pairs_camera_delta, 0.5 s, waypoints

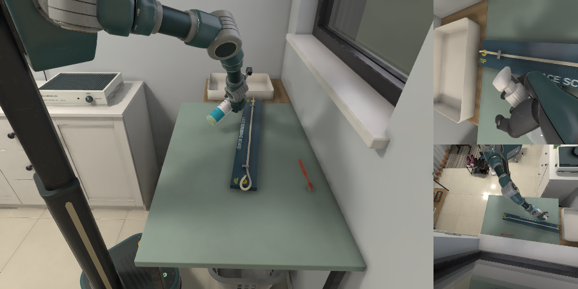R 62 -214 1224, -48 -21 85, 69 50 52, 8, tips 14 26 123, 21 71 126, 6 27 82, -8 24 87, -18 27 91. Base. Camera 638, -1 -81 -58

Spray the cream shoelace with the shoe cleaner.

position x=+1 y=+1 z=-1 rotation rx=-0.6 ry=+0.2 rz=+0.0 grip=-1 thumb thumb_x=-1 thumb_y=+1 thumb_z=+0 index index_x=+0 index_y=-1 index_z=+0 middle middle_x=+0 middle_y=-1 middle_z=-5 ring ring_x=+0 ring_y=-2 ring_z=-7 little little_x=+7 little_y=-2 little_z=-5 | base forward=+0 left=+0 turn_left=+0.0
